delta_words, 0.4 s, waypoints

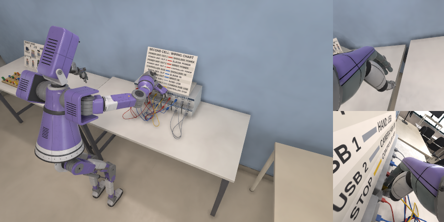R -53 988 1191, 5 100 8, 87 0 -50, 5, tips 15 34 124, 22 54 126, 7 53 125, -10 40 58. L -725 920 1366, 9 100 4, 22 2 -98, 25, tips 15 -27 125, 23 -67 126, 6 -67 125, -10 -40 66. Base. Camera 1113, -2 69 72, 100 3 0

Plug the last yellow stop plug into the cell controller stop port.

R left 1 up 1 away 11 tipaway 0 close 5t504533485i497479491m498483491r500502498 L down 1 away 1 tipaway 0 open 1t500501500r500500500 B500500500
